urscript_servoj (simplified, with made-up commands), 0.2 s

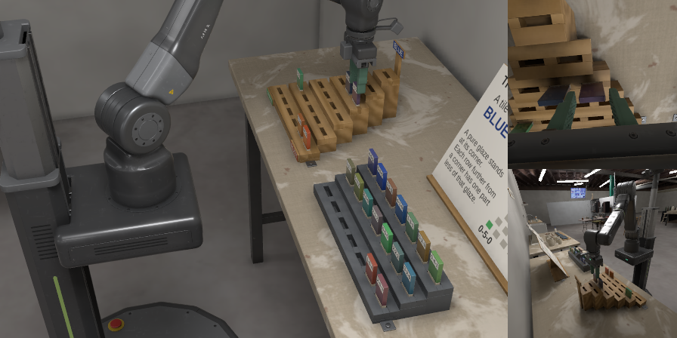R joints -28 49 68 0 63 27, 615 215 953, 0 0 -100, 0 -100 0, 45. Torso joints 487. Base. Camera 88 -1206 1802, 14 79 -59, 98 -20 -3
servoj([-0.4808, 0.8553, 1.1920, -0.0041, 1.0912, 0.4787])
rq_move(151)
set_torso([0.487])
set_base([0.000, 0.000, 0.0000])

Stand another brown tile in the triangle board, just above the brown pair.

servoj([-0.4685, 0.8001, 1.1850, -0.0038, 1.1537, 0.4662])
set_base([0.000, 0.000, -0.0002])
